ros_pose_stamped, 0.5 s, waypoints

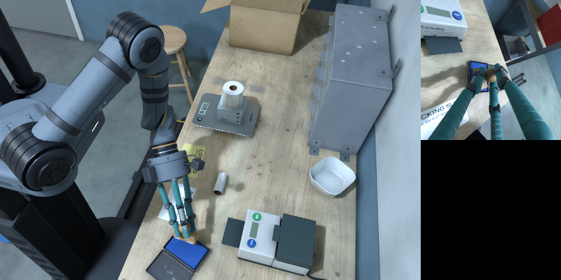R 445 -44 103, 43 -66 -62, 33 -53 78, 28. Camera 604 -376 928, -17 60 -78, 96 26 0
pose: {position: {x: 0.4452, y: -0.0442, z: 0.1026}, orientation: {x: 0.864, y: 0.250, z: 0.127, w: 0.417}}
gripper: {position: 0.0284}

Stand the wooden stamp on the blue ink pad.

pose: {position: {x: 0.4410, y: -0.0520, z: 0.1011}, orientation: {x: 0.870, y: 0.229, z: 0.115, w: 0.422}}
gripper: {position: 0.0000}
